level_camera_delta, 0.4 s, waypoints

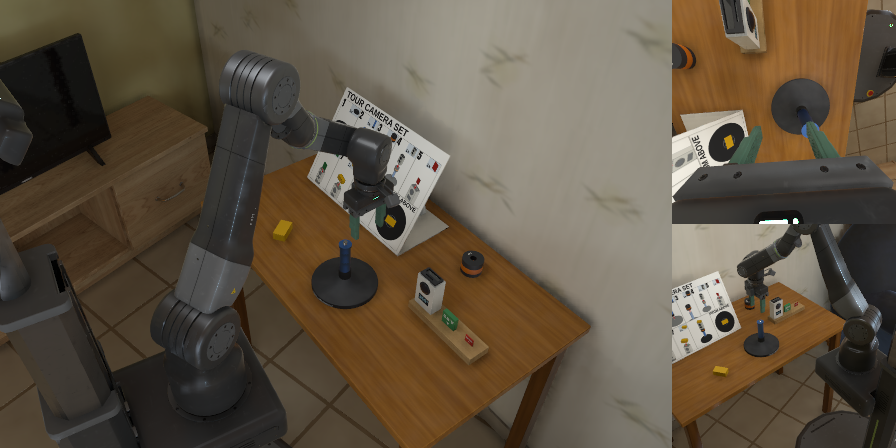R 74 977 1055, 0 100 0, -80 0 -60, 63. Base. Camera 1165, 0 68 74, 100 0 0

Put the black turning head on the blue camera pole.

R606512515500411500513
